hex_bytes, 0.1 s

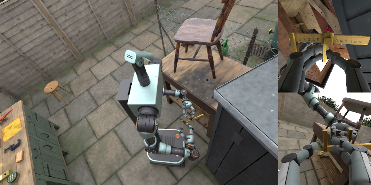R 39 1247 543, -8 0 100, 89 -45 7, 32, tips 0 -25 145, 12 24 146, -12 24 146. L 99 1213 601, 11 5 -99, 89 -45 7, 5, tips 0 11 144, 12 -10 146, -12 -10 146. Camera 1334, -22 77 60, 96 28 0

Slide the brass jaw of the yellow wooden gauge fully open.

7FD7FE86E800800800CF58008168008007E58008007E5800800800800800800800FFF800800800800800800800800800
